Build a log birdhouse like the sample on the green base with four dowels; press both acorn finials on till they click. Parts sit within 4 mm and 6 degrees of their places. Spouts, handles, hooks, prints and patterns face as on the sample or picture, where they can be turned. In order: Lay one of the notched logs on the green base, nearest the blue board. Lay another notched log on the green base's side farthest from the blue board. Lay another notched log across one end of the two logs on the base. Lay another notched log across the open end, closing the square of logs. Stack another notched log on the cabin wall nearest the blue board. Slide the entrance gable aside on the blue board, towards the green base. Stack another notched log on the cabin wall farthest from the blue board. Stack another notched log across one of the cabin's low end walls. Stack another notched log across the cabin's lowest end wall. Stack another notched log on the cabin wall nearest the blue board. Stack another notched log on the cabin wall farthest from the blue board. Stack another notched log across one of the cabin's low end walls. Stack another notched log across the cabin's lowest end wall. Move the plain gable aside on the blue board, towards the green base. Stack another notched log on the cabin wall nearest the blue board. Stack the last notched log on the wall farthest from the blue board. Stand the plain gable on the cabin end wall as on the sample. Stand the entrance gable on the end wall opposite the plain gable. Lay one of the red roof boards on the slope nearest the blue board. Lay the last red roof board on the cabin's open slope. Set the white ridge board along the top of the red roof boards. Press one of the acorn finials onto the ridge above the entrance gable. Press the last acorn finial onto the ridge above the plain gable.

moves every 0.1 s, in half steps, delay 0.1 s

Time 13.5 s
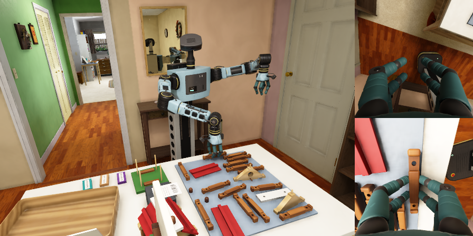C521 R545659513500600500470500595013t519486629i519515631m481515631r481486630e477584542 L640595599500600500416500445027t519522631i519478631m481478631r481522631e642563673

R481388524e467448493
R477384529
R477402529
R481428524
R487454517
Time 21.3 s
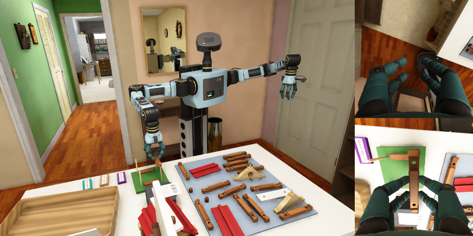C521 R466637476500600499594500535013t519486630i519515631m481515631r481486630e436573547 L668595565500600500420500441027t519522631i519478631m481478631r481522631e666564638

R505538505e500502492
R501550502e501502490
R499564502e504504487
R499572502
R499576504
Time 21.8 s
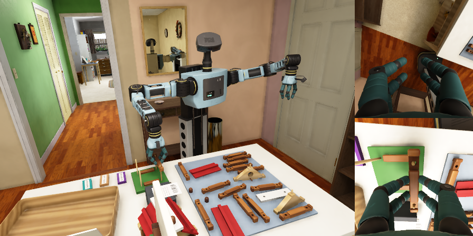C521 R467647476500600500594500535013t519486630i519515631m481515631r481486630e437573544 L668595565500600500420500441027t519522631i519478631m481478631r481522631e666564638

R499574504
R499562504
R499546502
R499526502
hold
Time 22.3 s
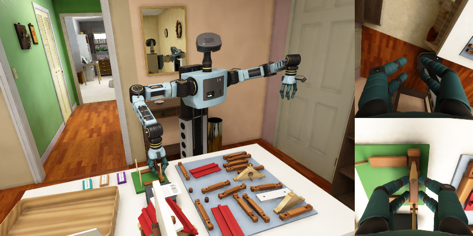C521 R467660476500600500594500535013t519486630i519515631m481515631r481486630e438574541 L668595565500600500420500441027t519522631i519478631m481478631r481522631e666564638

hold
hold
hold
Rt500521491i500463476m500464476r500535478
Rt500507497i500486494m500486494r500513494
Rt500499500i500501500m500501500r500499500
